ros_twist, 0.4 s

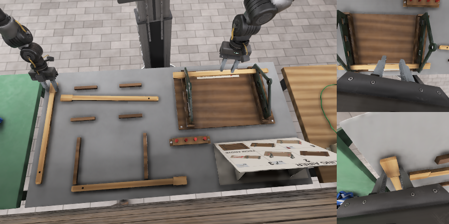R 230 -622 20, 41 -7 -91, 16 99 0, 35. L 432 226 224, 19 -8 -98, -37 -93 0, 36. Base. Camera 828 -149 920, -35 10 -93, 23 97 2

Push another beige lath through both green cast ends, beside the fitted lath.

right_twist: {linear: {x: 0.021, y: 0.036, z: 0.075}, angular: {x: 0.00, y: 0.01, z: 0.28}}
right_gripper: {position: 0.000}
left_twist: {linear: {x: 0.000, y: 0.000, z: 0.000}, angular: {x: 0.00, y: 0.00, z: 0.00}}
left_gripper: {position: 0.036}
cmd_vel: {linear: {x: 0.000, y: 0.000}, angular: {z: 0.000}}
